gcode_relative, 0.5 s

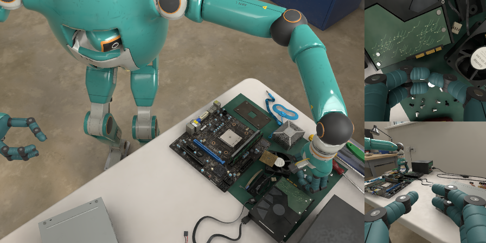R 528 -45 181, 23 97 -9, 97 -23 0, 20, tips 0 -19 146, 12 18 146, -12 18 147. L 475 628 15, 1 0 -100, -89 -45 -1, 0, tips 0 13 137, 12 -2 130, -12 -2 130. Camera 930 336 835, -61 -5 -79, -9 100 0

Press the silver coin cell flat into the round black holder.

T1 G91 G1 X0.0 Y0.0 Z0.0 A0.0 B0.0 C0.0 S20.2
T2 G91 G1 X-0.2 Y-0.1 Z-3.4
